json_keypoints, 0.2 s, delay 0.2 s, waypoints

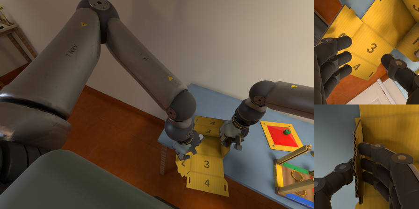R 523 -127 92, 1 -1 -100, -24 97 -1, 0, tips 0 -17 143, 23 -3 145, 0 -3 145, -23 -3 145. L 395 12 145, 27 -23 -93, 73 -58 36, 41, tips 0 30 145, 23 -28 147, 0 -29 147, -23 -28 147. Base. Camera 123 33 702, 58 27 -77, 43 -90 0
{"right": {"points": [521.0, -125.4, 212.4, 525.0, -136.3, 92.6, 520.2, -116.9, 92.3], "thumb": [0.0, -17.1, 142.9], "index": [23.0, -2.9, 144.9], "middle": [0.0, -2.7, 144.9], "ring": [-23.0, -2.7, 144.7]}, "left": {"points": [362.4, 40.7, 256.7, 417.2, -5.2, 155.6, 373.1, 30.2, 133.8], "thumb": [0.0, 29.7, 144.8], "index": [23.0, -28.4, 146.7], "middle": [0.0, -28.6, 146.9], "ring": [-23.0, -28.0, 146.6]}, "base": [0.0, 0.0, 0.000]}

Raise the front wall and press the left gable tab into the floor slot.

{"right": {"points": [520.1, -126.5, 202.3, 523.2, -137.1, 82.4, 518.3, -117.7, 82.2], "thumb": [0.0, 9.5, 129.4], "index": [23.0, -16.8, 137.8], "middle": [0.0, -15.7, 137.9], "ring": [-23.0, -16.0, 137.3]}, "left": {"points": [329.8, 80.0, 244.7, 374.8, 13.3, 150.7, 343.5, 57.4, 123.8], "thumb": [0.0, 30.6, 145.2], "index": [23.0, -28.7, 147.1], "middle": [0.0, -28.2, 146.8], "ring": [-23.0, -28.4, 146.4]}, "base": [0.1, 0.4, 0.000]}
